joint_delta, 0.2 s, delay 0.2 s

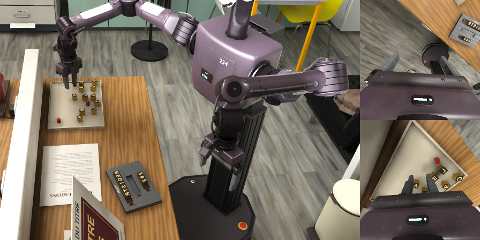R joints 117 81 -132 77 -76 7 -17, 406 -583 883, 0 0 -100, -98 -20 0, 33. L joints 157 45 -147 101 -82 40 126, 457 331 1127, 0 0 -100, 0 -100 0, 110. Torso joints 715. Base. Camera 1175 827 2029, -56 -52 -64, -74 67 10

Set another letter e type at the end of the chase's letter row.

R501496501505497497509500 L496502494491502499490500 B515529463
